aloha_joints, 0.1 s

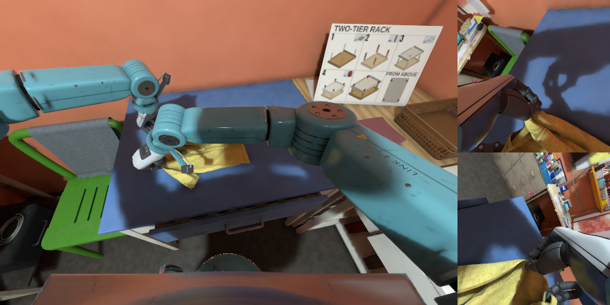R joints 85 -10 -92 78 68 -51 -22, 429 214 847, 35 2 -94, -27 96 -8, 0, tips 14 39 125, 21 47 125, 4 49 126. L joints 99 37 -104 87 80 -85 135, 555 226 843, -5 -41 -91, -11 -91 41, 0, tips 18 -51 120, 23 -57 126, 4 -51 123. Torso joints 246. Base. Head 0 55. Camera 166 0 1289, 57 0 -82, 0 -100 0
[1.734, 0.646, -1.809, 1.517, 1.404, -1.477, 2.351, 0.00, 0.018, -0.051, 0.120, 0.023, -0.057, 0.126, 0.004, -0.051, 0.123, 1.482, -0.167, -1.610, 1.360, 1.182, -0.885, -0.387, 0.00, 0.014, 0.039, 0.125, 0.021, 0.047, 0.125, 0.004, 0.049, 0.126, 0.246, 0.000, 0.000, 0.000, -0.001, 0.960]

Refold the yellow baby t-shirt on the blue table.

[1.727, 0.651, -1.811, 1.516, 1.397, -1.468, 2.350, 0.00, 0.019, -0.072, 0.108, 0.019, -0.033, 0.115, 0.005, -0.045, 0.120, 1.472, -0.175, -1.617, 1.348, 1.174, -0.877, -0.387, 0.00, 0.020, 0.076, 0.106, 0.019, 0.025, 0.112, 0.006, 0.035, 0.119, 0.245, 0.000, 0.000, 0.000, -0.001, 0.959]
